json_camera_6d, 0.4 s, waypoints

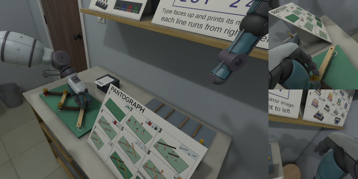R 186 -22 199, -5 82 57, 100 0 9, 119, tips 21 -14 152, 30 130 154, 6 130 155. L -287 80 798, 2 84 54, -84 -28 47, 13, tips 27 -42 152, 34 -77 154, 8 -75 153. Base. Camera 609, 6 -81 -58
{"right": {"position": [0.186, -0.022, 0.199], "rotation": [-0.069, -0.575, 0.815, 0.996, 0.004, 0.088], "gripper": 0.119, "thumb": [0.021, -0.014, 0.152], "index": [0.030, 0.130, 0.154], "middle": [0.006, 0.130, 0.155]}, "left": {"position": [-0.287, 0.080, 0.798], "rotation": [-0.542, 0.466, -0.699, -0.840, -0.276, 0.467], "gripper": 0.013, "thumb": [0.027, -0.042, 0.152], "index": [0.034, -0.077, 0.154], "middle": [0.008, -0.075, 0.153]}, "base": [0.000, 0.000, 0.000]}

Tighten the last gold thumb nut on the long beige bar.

{"right": {"position": [0.187, -0.021, 0.198], "rotation": [-0.069, -0.575, 0.815, 0.996, 0.005, 0.088], "gripper": 0.119, "thumb": [0.021, -0.014, 0.152], "index": [0.030, 0.130, 0.154], "middle": [0.006, 0.130, 0.155]}, "left": {"position": [-0.284, 0.080, 0.798], "rotation": [-0.888, 0.222, -0.403, -0.460, -0.460, 0.759], "gripper": 0.000, "thumb": [0.021, -0.067, 0.142], "index": [0.032, -0.063, 0.149], "middle": [0.008, -0.066, 0.149]}, "base": [0.000, 0.000, 0.000]}
